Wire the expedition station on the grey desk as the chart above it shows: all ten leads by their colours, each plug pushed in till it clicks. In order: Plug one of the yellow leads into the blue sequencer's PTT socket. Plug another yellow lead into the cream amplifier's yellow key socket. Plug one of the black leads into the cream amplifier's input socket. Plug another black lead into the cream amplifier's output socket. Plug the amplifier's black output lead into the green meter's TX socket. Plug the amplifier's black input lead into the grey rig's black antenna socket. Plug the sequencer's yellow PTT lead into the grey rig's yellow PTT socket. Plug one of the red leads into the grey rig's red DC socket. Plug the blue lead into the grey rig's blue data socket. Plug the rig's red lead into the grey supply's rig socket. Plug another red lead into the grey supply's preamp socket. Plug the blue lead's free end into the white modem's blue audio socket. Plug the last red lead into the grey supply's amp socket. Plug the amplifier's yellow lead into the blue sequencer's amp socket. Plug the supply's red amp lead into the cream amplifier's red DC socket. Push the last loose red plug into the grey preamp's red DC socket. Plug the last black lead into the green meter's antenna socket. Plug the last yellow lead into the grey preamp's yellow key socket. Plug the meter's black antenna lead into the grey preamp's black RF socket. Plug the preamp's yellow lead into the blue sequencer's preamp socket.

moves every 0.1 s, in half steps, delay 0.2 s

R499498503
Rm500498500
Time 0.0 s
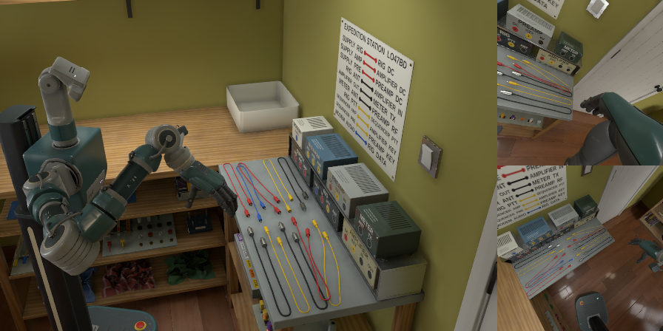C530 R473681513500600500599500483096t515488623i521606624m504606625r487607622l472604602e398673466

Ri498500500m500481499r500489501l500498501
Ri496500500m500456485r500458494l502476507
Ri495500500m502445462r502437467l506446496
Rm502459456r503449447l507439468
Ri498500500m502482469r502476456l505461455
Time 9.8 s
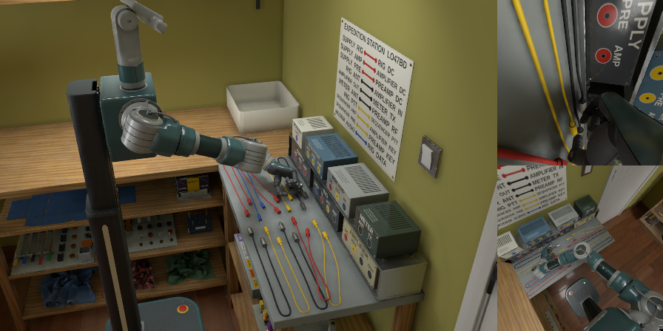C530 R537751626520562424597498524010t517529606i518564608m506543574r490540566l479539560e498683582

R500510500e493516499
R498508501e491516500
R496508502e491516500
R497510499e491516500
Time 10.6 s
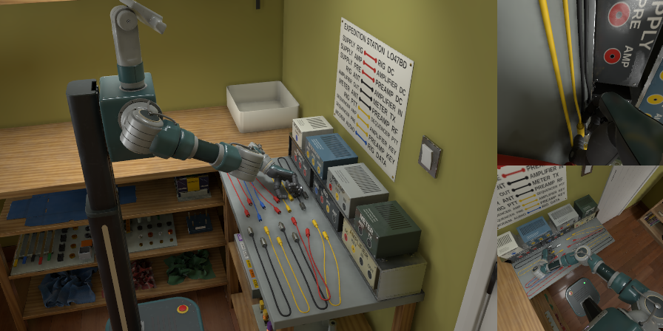C530 R537754625520562424597498524010t517529606i518565608m506543574r490540566l479539560e495688582

Rt501500500
hold
Ri500500501
hold
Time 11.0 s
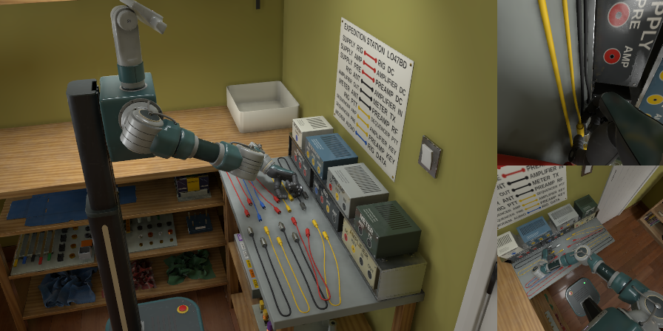C530 R537754625520562424597498524010t517529606i518565607m506543574r490540566l479539560e495688582

Re497508497
R497502499t501504500i501496500
Rt500505500i501494499
hold
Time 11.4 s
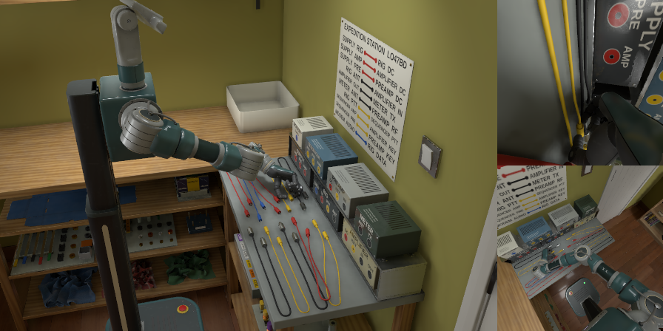C530 R537754626520562424597498524010t517529606i517565608m506543574r490540566l479539560e495689582

Ri501494499
Ri501495500
Rt501502500i501495500
Rt500502500i500499499
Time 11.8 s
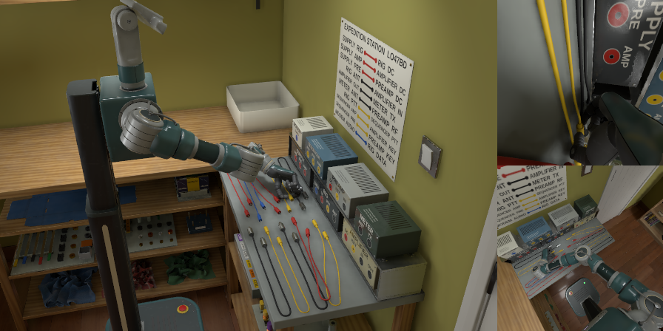C530 R537754626520562424597498524004t517533606i518561608m506543574r490540566l479539560e495689581

Rt501501499i501496498
Rt501510494i502488493m500500498r500500498l500500498
Rt502517489i504481488m500500497r500500497
R496500500t503521487i505479485m500500497l501500497
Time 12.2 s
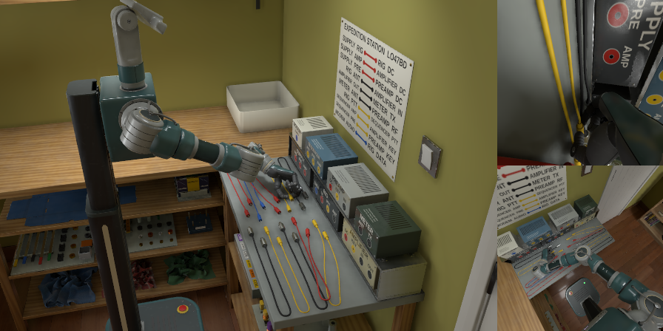C530 R537754626520562424597498524002t517535606i518560608m506543574r490540566l479539560e495689581

R496496500m500500497r500500497e497506497
R496488500500498500500m500500497r500500497l501500497e498508490
R495474502500490500500i505478485m500500497e506502480
R494460505500480500500t502522485m500500497r500500497l500500498
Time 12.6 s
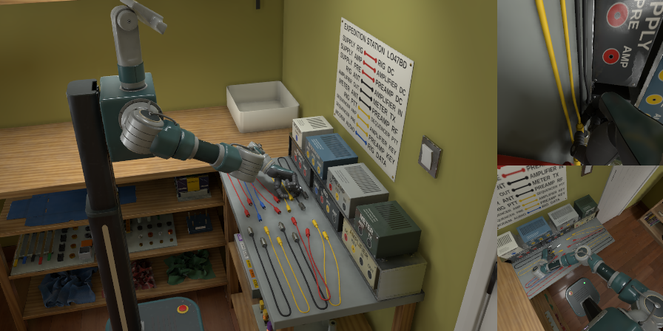C530 R537753626520562424597498524001t518535606i518558608m506543571r490540563l479539557e495689581

R493450510500466500500m500500497l500500498
R489446514500452500500
R485442515501442502500m500500497r500501498l500501498
R483442516503438501500
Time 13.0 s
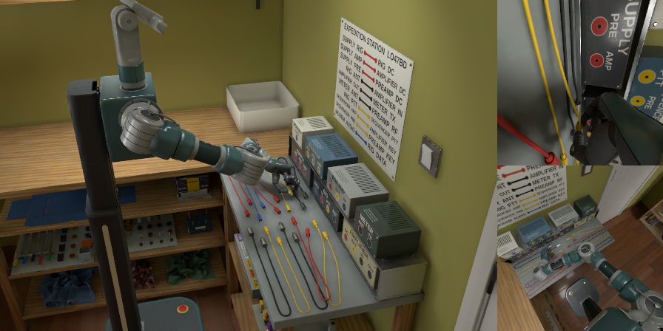C530 R537746627531562428592498539001t518535607i518558608m507544567r490540560l479539554e498687574

R485440515503436501500e530440430
R485440515501434502500m500501498r500501499l500501499e526434427
R486442517502434504500e519434426
R487444521502434504500e513436426
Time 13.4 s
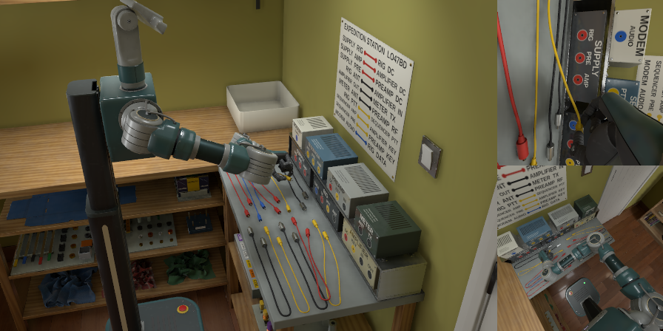C530 R535733631560563451565498576001t518535607i518558608m507544564r490540558l479540552e505676559

R493444527503434501500r499501499l500501499e507436433
R501450532503436501500e503436439
R514458535502440504500
R523468536502448504500
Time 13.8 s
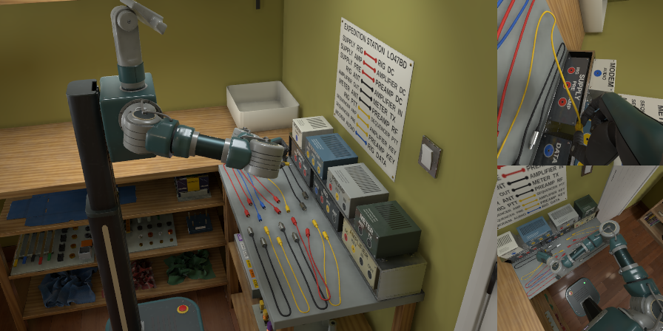C530 R533721637575564486521497598001t518535607i518558609m507545563r490541557l478541551e508662544

R529478531503462503500
R530486522503476501500
R521492513501488502500
R512498508500496500500
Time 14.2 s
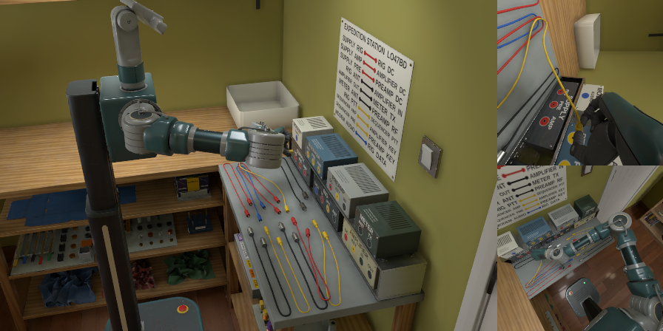C530 R537714645574565515483496598001t518535607i518558609m507545563r490542556l478542551e508652538

hold
hold
hold
hold
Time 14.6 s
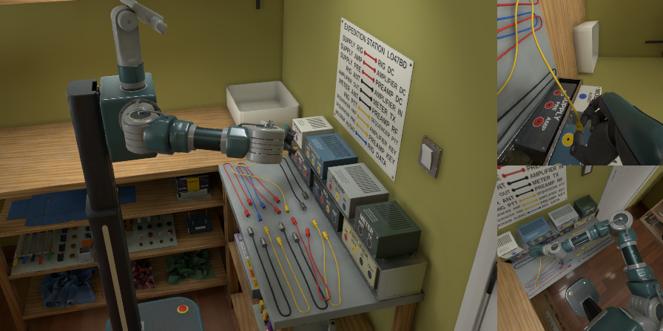C530 R541713647573565519478496597001t518535607i518558609m507545563r490542556l478542551e509649539

hold
R503506503
R511516506501498497500
R519526509500498496500
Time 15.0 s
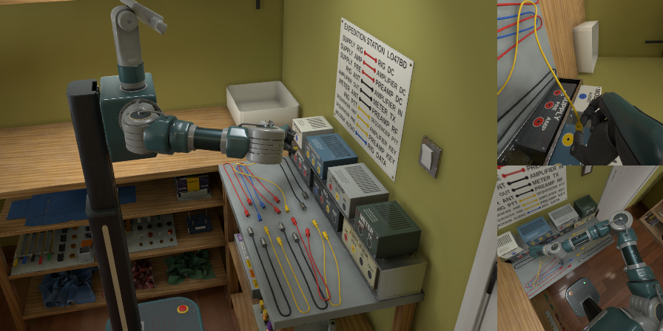C530 R541713647573565519478496597001t518535607i518558609m507545563r490542556l478542551e509650539

R524532509502498495500
R521528508502496495500
R514520507
R504508505
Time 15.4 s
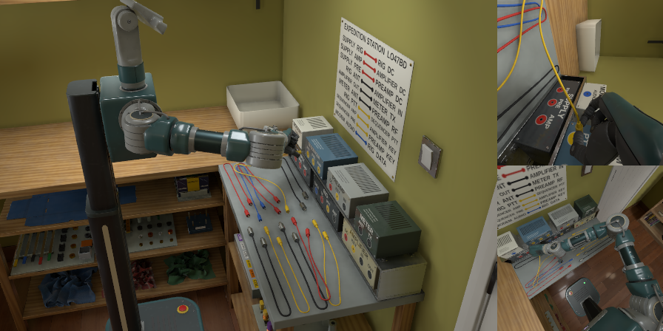C530 R545718648575563521477496597001t518535607i518558609m507545563r490542556l478542551e509655540

R499502503
hold
hold
hold
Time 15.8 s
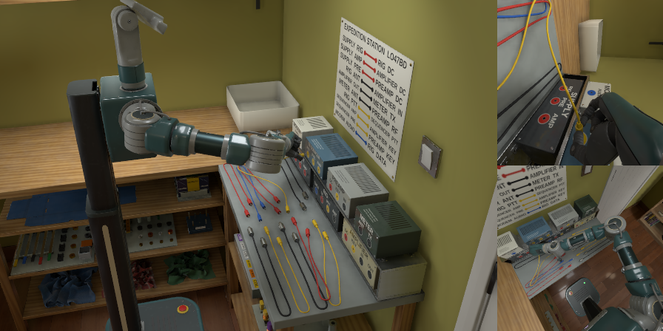C530 R547721649575562522475496597001t518535607i518558609m507545563r490542556l478542551e508658541

hold
R502500504499500498500t501519488i504481487r500501499
R506500504t501516490i504483489
R509498505501500497500t501515491i503484490
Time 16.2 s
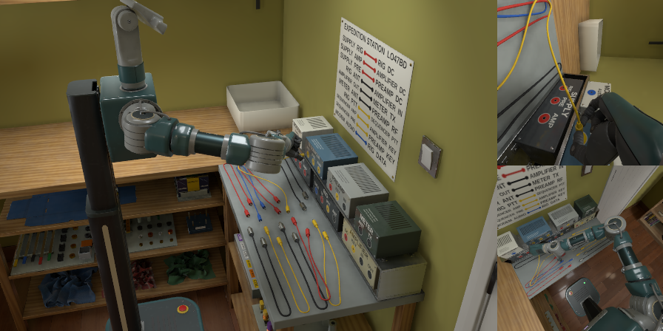C530 R547721649575562522475496597001t518535607i518558609m507545563r490542556l478542551e508658541

R511498506t501513492i503485491
R511498504i503486491
R508498503t500512493i502487492
R508500503
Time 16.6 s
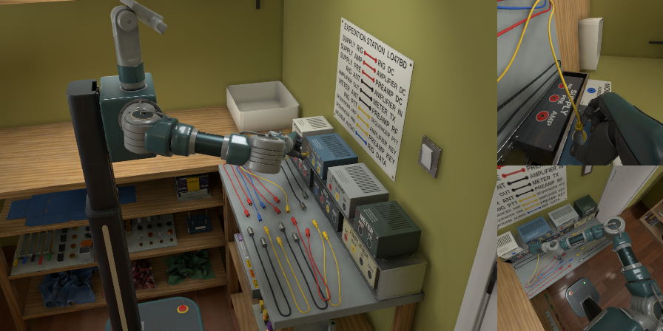C530 R550721650576561522475496597001t519535607i519558609m507545563r490543556l478542551e508658542

Rt500511494i502488493
hold
hold
hold
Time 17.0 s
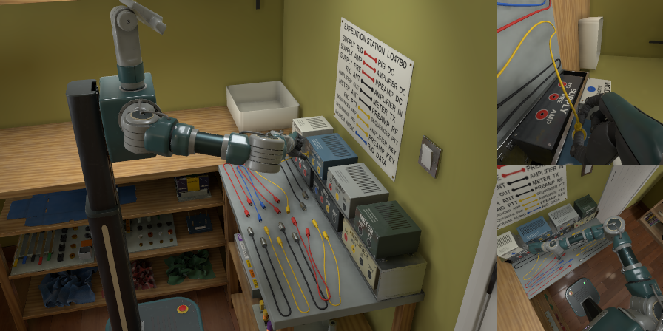C530 R551721650576561522475496597001t518535606i524556608m507545563r490543556l478542551e509658542

Rt502511495i495491494
hold
Rt503511495
Rt503511494
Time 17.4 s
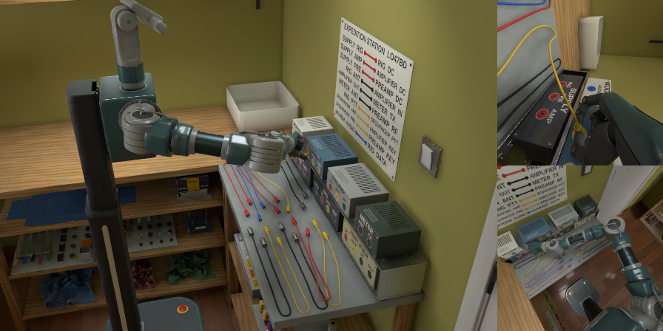C530 R551721650576561522475496597001t517534606i523556608m507545563r490543556l478542551e509658542

hold
Rt503516491i501487492r500500501l500500501
R506498499500498500500t504522485i503481486m500500501
R511496500500496500500t503523485i503480486
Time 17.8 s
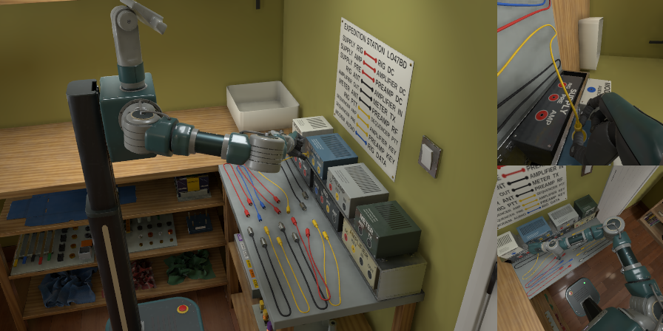C530 R550721650576561522475496597002t518534607i520557608m507545563r490543556l478542551e509658543

R515494500500494500500t503524485r500501499
R521494502499494498500m500500499
R525494502499494498500
R528496503
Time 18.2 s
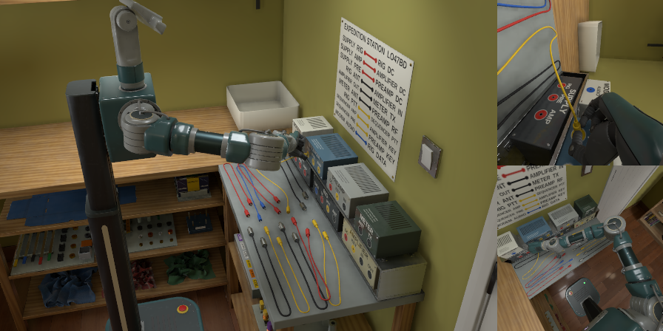C530 R551720650574562526471495596001t521534607i519557608m507545563r490543556l478542551e509657543

R528498503499498498500
R528498503
Rt499522486i505479486l501500499
Rt499515491i503487492
